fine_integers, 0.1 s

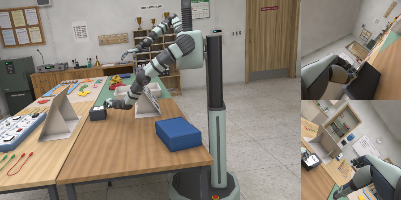R 523 -218 1158, 39 14 -91, 85 31 42, 81, tips 13 -11 103, 18 89 104, 3 89 106, -11 90 102. L 656 15 863, 64 -38 -67, -58 34 -74, 0, tips 13 -35 104, 18 -46 105, 3 -48 105, -10 -46 102. Base. Camera 12 1593 1355, 19 -94 -27, -98 -17 -10
52296,-21788,115834,16374,23316,5075,8060,1270,-1090,10311,1790,8881,10433,319,8950,10571,-1081,8972,10192,65595,1547,86325,-12656,22196,-9852,0,1289,-3464,10375,1759,-4619,10545,347,-4772,10450,-1048,-4640,10250,0,0,0

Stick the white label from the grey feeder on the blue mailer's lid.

52379,-21804,115801,16377,23321,5059,8026,1276,-1097,10338,1831,8865,10477,323,8930,10567,-1077,8974,10188,65589,1547,87658,-12684,22242,-9827,0,1394,-4040,10184,1716,-4034,10336,350,-4620,10396,-1007,-4366,10155,-11,10,1
